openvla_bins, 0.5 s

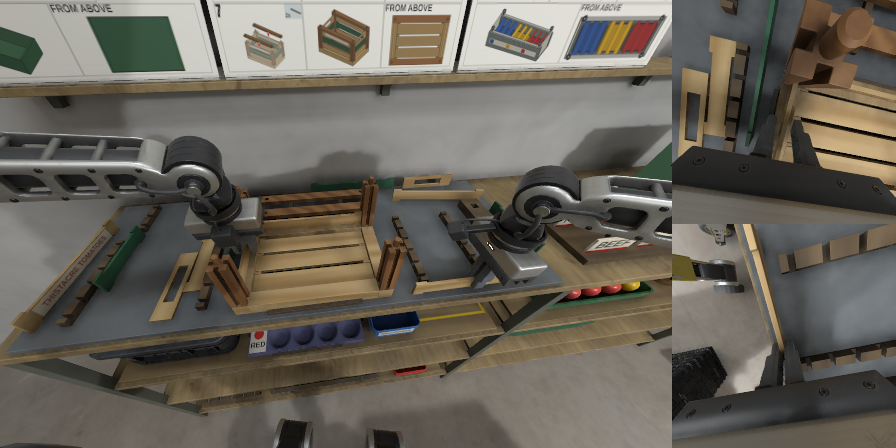R 277 110 442, 1 71 70, -13 -69 71, 5. L -186 46 460, -2 57 82, 99 -9 9, 22. Base. Camera 426, 0 -71 -70

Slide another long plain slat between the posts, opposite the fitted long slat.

128 128 128 128 128 128 0 128 115 114 128 132 132 51 128 128 128
